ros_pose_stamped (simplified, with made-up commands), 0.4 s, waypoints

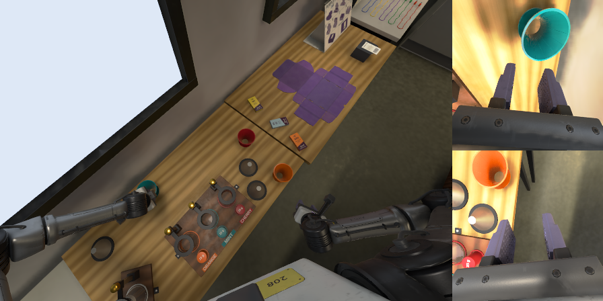R 143 -330 229, 39 -39 -83, -70 -71 0, 40. L 414 275 166, 31 8 -95, 92 23 32, 34. Base. Head -20 69. Camera 213 -19 963, 34 -12 -93, -34 -94 0
right_pose: {position: {x: 0.1425, y: -0.3300, z: 0.2290}, orientation: {x: 0.886, y: -0.362, z: 0.266, w: 0.111}}
right_gripper: {position: 0.0396}
left_pose: {position: {x: 0.4141, y: 0.2747, z: 0.1661}, orientation: {x: 0.608, y: 0.777, z: 0.129, w: 0.099}}
left_gripper: {position: 0.0336}
base: {forward: 0.0000, left: 0.0000, turn_left: 0.000}
head: {pan: -0.349, tilt: 1.200}

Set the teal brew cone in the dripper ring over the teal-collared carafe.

right_pose: {position: {x: 0.1421, y: -0.3303, z: 0.2290}, orientation: {x: 0.886, y: -0.362, z: 0.266, w: 0.111}}
left_pose: {position: {x: 0.4203, y: 0.2780, z: 0.1081}, orientation: {x: 0.603, y: 0.772, z: 0.160, w: 0.126}}
base: {forward: 0.0000, left: 0.0001, turn_left: 0.000}
head: {pan: -0.348, tilt: 1.200}
